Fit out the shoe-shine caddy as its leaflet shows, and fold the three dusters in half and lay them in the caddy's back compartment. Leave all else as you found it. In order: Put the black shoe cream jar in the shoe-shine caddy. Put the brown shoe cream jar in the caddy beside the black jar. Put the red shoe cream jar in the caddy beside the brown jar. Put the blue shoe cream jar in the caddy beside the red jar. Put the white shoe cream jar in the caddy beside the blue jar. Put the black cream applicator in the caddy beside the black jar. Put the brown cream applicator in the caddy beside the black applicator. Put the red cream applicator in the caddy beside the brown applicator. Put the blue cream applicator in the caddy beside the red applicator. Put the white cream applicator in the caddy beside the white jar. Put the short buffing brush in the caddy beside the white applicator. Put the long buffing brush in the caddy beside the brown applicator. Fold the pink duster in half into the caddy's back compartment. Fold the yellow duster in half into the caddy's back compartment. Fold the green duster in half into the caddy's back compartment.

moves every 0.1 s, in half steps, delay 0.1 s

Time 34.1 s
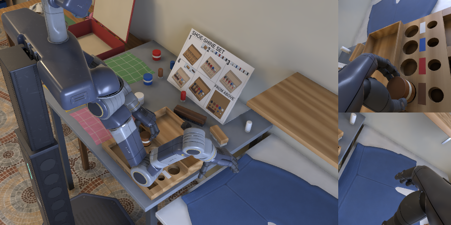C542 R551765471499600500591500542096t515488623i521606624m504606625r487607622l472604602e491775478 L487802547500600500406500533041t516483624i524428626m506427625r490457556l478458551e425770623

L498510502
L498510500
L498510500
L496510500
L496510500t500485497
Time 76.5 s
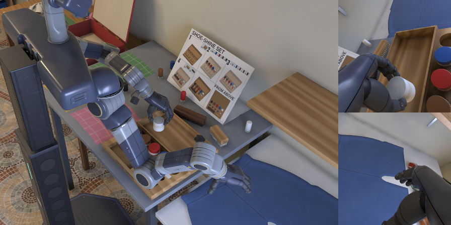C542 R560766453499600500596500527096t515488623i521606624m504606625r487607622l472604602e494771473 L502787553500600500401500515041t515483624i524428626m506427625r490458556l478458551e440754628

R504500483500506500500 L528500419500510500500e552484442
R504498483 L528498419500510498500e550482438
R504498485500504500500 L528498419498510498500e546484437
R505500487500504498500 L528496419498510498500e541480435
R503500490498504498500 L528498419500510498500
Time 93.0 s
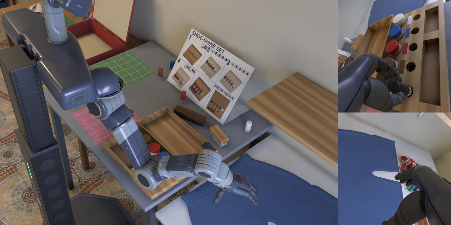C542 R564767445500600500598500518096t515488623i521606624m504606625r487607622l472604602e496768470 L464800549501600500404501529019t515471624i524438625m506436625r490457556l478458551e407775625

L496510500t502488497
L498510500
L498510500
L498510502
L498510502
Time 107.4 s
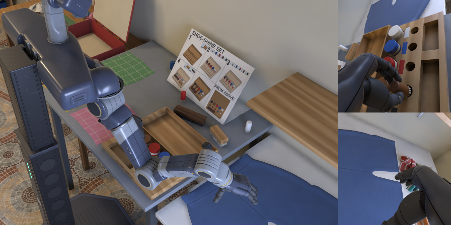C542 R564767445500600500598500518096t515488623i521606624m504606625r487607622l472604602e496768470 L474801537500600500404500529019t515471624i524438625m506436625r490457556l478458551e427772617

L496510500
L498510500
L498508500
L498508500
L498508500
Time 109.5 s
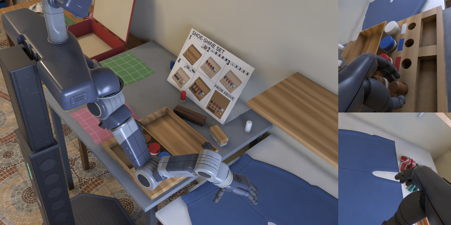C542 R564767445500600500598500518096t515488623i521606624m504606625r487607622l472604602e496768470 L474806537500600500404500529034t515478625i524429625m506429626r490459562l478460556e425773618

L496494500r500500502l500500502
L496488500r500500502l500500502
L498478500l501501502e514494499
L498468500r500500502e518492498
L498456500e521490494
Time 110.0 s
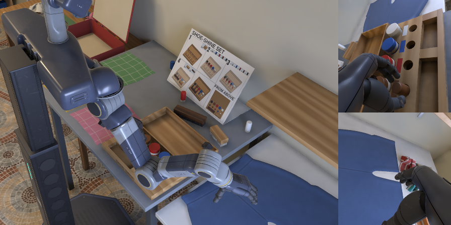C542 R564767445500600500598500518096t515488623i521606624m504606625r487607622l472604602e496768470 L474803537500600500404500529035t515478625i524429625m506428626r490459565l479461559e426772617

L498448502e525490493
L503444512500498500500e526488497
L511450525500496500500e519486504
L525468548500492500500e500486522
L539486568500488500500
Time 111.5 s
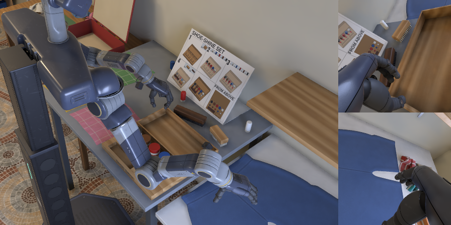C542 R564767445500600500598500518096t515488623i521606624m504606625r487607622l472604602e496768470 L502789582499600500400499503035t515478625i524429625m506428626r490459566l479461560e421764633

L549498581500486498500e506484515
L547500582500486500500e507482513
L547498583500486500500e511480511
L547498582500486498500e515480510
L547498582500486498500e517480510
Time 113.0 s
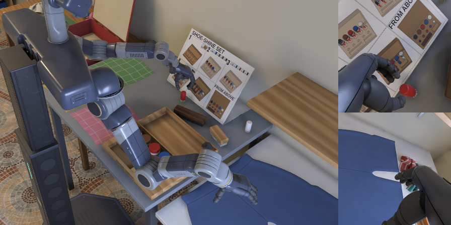C542 R564767445500600500598500518096t515488623i521606624m504606625r487607622l472604602e496768470 L530799627499600500403499477035t515478625i524429625m506428626r490459566l479461560e428756637

hold
L496498500
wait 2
L498502500
L498508500
L498516500
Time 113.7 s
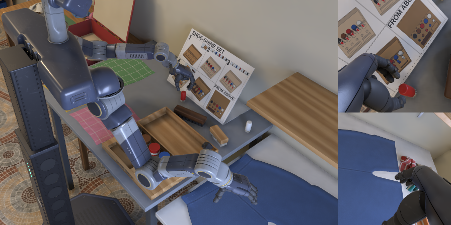C542 R564767445500600500598500518096t515488623i521606624m504606625r487607622l472604602e496768470 L530799627499600500403499477035t515478625i524429625m506428626r490459566l479461560e428756637

L498524498
L498528498e500504496
L498526500e500502496
L498518502e500504496
L496512500e500504496
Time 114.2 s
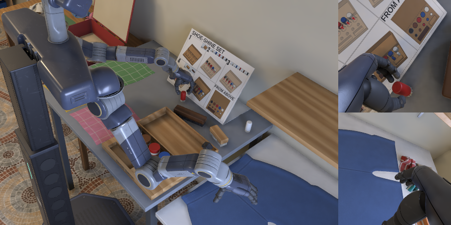C542 R564767445500600500598500518096t515488623i521606624m504606625r487607622l472604602e496768470 L531806627499600500403499477035t515478625i524429625m506428626r490459566l479461560e427758635

Le500500498
hold
hold
hold
Lt500494500i500504500m501505500
hold
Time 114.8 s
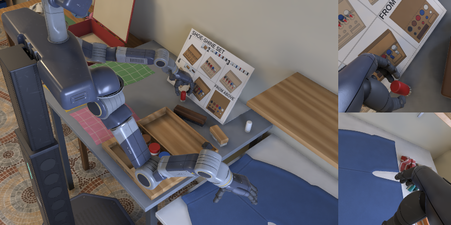C542 R564767445500600500598500518096t515488623i521606624m504606625r487607622l472604602e495768470 L530807627499600500403499477034t515478625i524429625m506429626r490459566l479461560e427758635

Lt500494500i500505500m500506500
Lt500495500i500505500m500506500
Lt500495500i500505500m500506500
Lt500500499i500505500m500501499
Lt500497499i500501500m500502499
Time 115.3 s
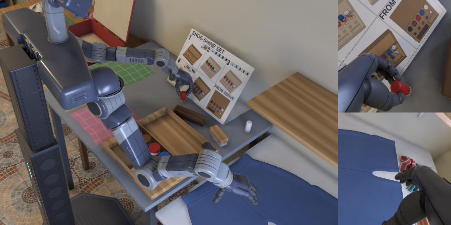C542 R564767445500600500598500518096t515488623i521606624m504606625r487607622l472604602e495768470 L530807627499600500403499477021t515472625i524436626m507436626r490459566l479461560e427758635

L498500500t500491498i499501499m500504498r500500499l500500499
Lt501488498i499502499m500505499r500500497l500500497
Lt501490498l501500497
Li500504499r500500497
Lm499506498r500500497l501499497
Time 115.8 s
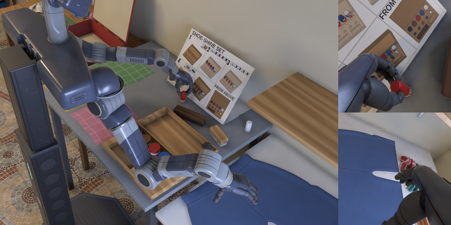C542 R564767445500600500598500518096t515488623i521606624m504606625r487607622l472604602e495768470 L530807627499600500403499477020t515470625i524436625m507436626r490460563l479461557e427758635

hold
Li499504499r500500497
Lm500505498r500500497l500500498
L498496500
L498492500
L498482500r500499498l500499499
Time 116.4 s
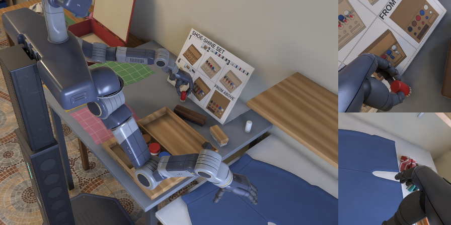C542 R564767445500600500598500518096t515488623i521606624m504606625r487607622l472604602e495768470 L531807627499600500403499477019t515470625i524436625m506436626r490460559l479460553e427758635

L496472500
L496460500
L496450500r499499499l500499499
L496440498
L496432496e510472517
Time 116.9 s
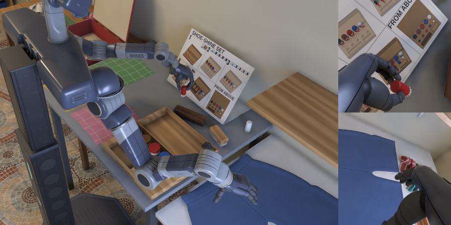C542 R564767445500600500598500518096t515488623i521606624m504606625r487607622l472604602e495768470 L530797627500600500403500477019t515470625i524436625m506436626r490458557l479459552e428756637

L490438485500502500500
L480454464500506500500
L472472443500508500500
L464488427500510500500
L461498420500512500500
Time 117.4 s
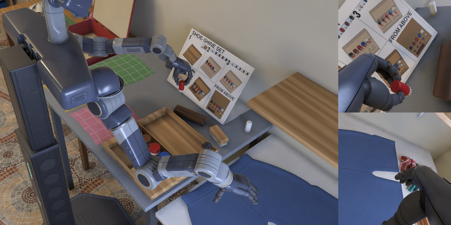C542 R564767445500600500598500518096t515488623i521606624m504606625r487607622l472604602e495768470 L526785618500600500402500481019t515470625i524436625m506436626r490458557l478458551e428753639

L461500418500512500500t500490497i499505499r500499499e497512492
L461500418500512500500t500488497m500506498
L459500418500514500500i499506498
L459500418500514500500
L461500418500512502500
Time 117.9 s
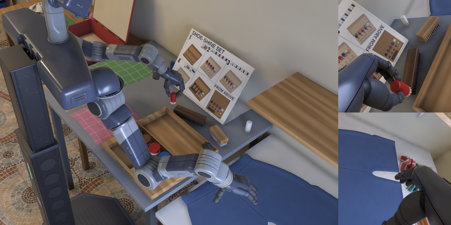C542 R564767445500600500598500518096t515488623i521606624m504606625r487607622l472604602e496768470 L517785597501600500400501491019t515470625i524436625m506436626r490457556l478458551e427757636

L461498418498512502500t500490497i499504499e516506484
L459498418498512500500t500492498i499503499m500505498e516504484
L459500418500512500500t500491498e518506480
L461500418500512500500e522506476
L461500418500512500500i500504499e525506473
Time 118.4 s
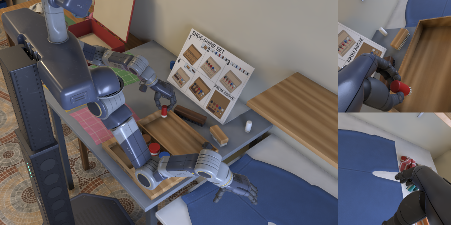C542 R564767445500600500598500518096t515488623i521606624m504606625r487607622l472604602e496768470 L506785572500600500400500504020t515471625i523436625m506436626r490457556l478458551e430760631

L459500418500512500500e527506471
L459498420500512500500e529504469
L461498418500514500500t500490497i499504499e532502464
L461500418500514500500e534500460
L459500418500512500500e534500456
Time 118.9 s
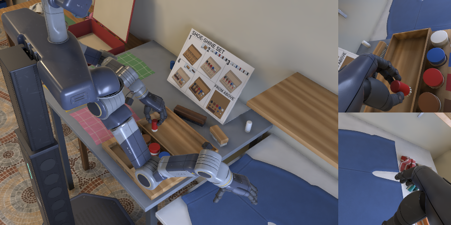C542 R564767445500600500598500518096t515488623i521606624m504606625r487607622l472604602e496768470 L496785550500600500401500516019t515470625i524436625m506436626r490457556l478458551e438761623

L459500420498512500500e531500452
L461500420498512500500e533498450
L464506427500510500500
L472516441500508500500
L480530462500506500500
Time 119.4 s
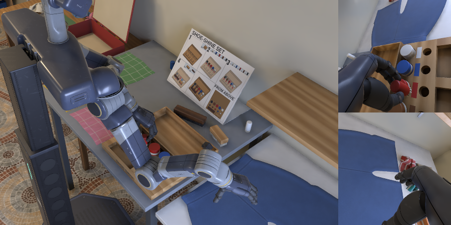C542 R564767445500600500598500518096t515488623i521606624m504606625r487607622l472604602e496768470 L486787528500600500403500526019t515470624i524436625m506436626r490457556l478458551e447761610

L488542483
L496544496
L498540500e485510506
L498530500e490506505
L496518500e494504503
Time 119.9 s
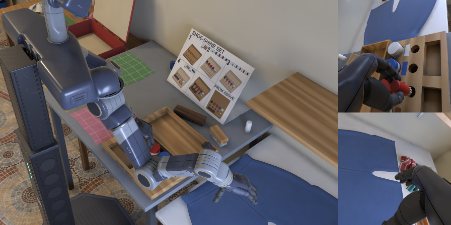C542 R564767445500600500598500518096t515488623i521606624m504606625r487607622l472604602e496768470 L485797525500600500404500528019t515470624i524436625m506436626r490457556l478458551e444765607

L496510500
hold
hold
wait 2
L500502500
L500506500
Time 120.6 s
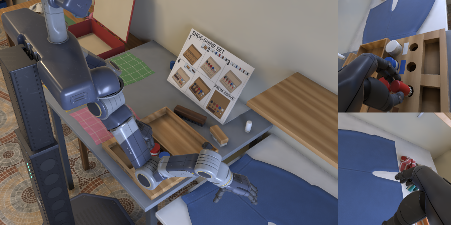C542 R564767445500600500598500518096t515488623i521606624m504606625r487607622l472604602e496768470 L485799525500600500404500528019t515470624i524436625m506436626r490457556l478458551e443765608

L498508500
L496508500
L496510500
L498510500
L498510500
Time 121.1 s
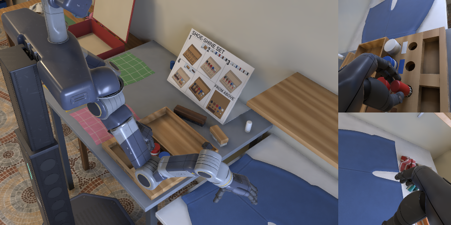C542 R564767445500600500598500518096t515488623i521606624m504606625r487607622l472604602e496768470 L485801525500600500404500528019t515470624i524436625m506436626r490457556l478458551e442766608

L496510500
L496510500
L498508500t501491498m500506498
L498508500
L498508500
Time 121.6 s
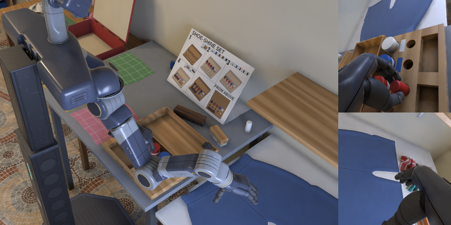C542 R564767445500600500598500518096t515488623i521606624m504606625r487607622l472604602e496768470 L485805525500600500404500528019t515470624i524436625m506436626r490457556l478458551e441767608

hold
hold
Lt501492498m500504498
Lt500497500i500501500m500501500
Lt500501500i500499500m500499500
Lt500502500i500498500m500498500
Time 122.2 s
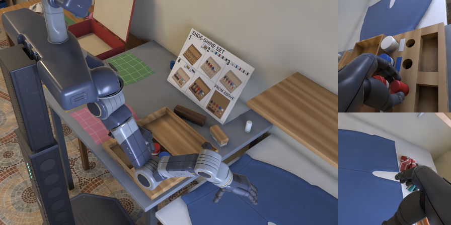C542 R564767445500600500598500518096t515488623i521606624m504606625r487607622l472604602e496768470 L485805525500600500404500528020t515471625i524436625m506436626r490457556l478458551e440768608

Lt500503500i500496500m500496500
Lt500504500i500495500m500495500
Lt500505500i500495500m500494500r500500503l500501501
Lr500501504l501502505
Lr500502507l500501504
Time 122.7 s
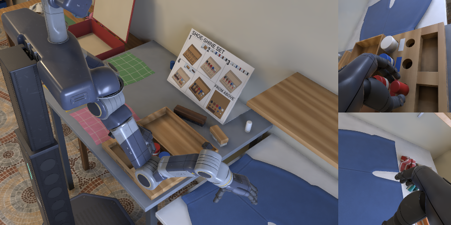C542 R564767445500600500598500518096t515488623i521606624m504606625r487607622l472604602e496768470 L485806525500600500404500528031t515476625i524431625m506431626r490457557l478458551e440768608

Ll500501503
Lr500499503l500500502
L496494500r500500502
L496486500r500500502l500500502
L498476500r500501502
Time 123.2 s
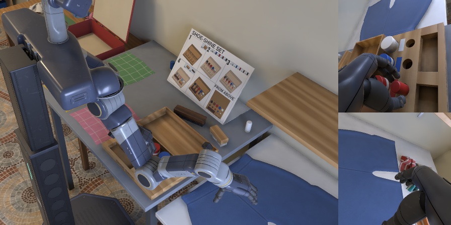C542 R564767445500600500598500518096t515488623i521606624m504606625r487607622l472604602e496768470 L485805525500600500404500528034t515478625i524429625m506428626r490459564l478460557e440768608

L498466502l500500502
L498452502e522482500
L496444504l501500501e526478499
L498446518500498500500
L498454534500494500500l501501501
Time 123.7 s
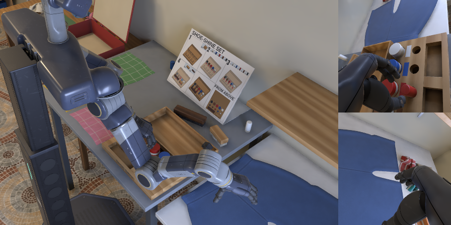C542 R564767445500600500598500518096t515488623i521606624m504606625r487607622l472604602e496768470 L485793525500600500404500528035t515478625i524429625m506428626r490460566l478460559e445764608

L501472562500490500500
L501488586500486500500
L500498599500484500500e448506562
L500500599500484500500e444502562
L502500598500484500500e442502556
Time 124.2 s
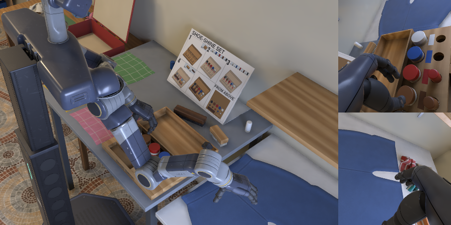C542 R564767445500600500598500518096t515488623i521606624m504606625r487607622l472604602e496768470 L486788543500600500402500518035t515478625i524429625m506428626r490460566l479461560e437765619

L502498598502484500500
L500498599502484500500
L500500599500484500500
L502500598500484500500e436492539
L502500598500484500500e441488534
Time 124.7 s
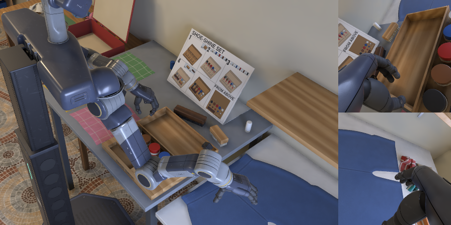C542 R564767445500600500598500518096t515488623i521606624m504606625r487607622l472604602e496768470 L487789573501600499400501501035t515478625i524429625m506428626r490460566l479461560e419766632

L502498598502482500500e443488528
L502498598500484500500e444490522
L502498598500484500500e448488520
L501500600500484500500e452488517
L501500600500484500500e457488515
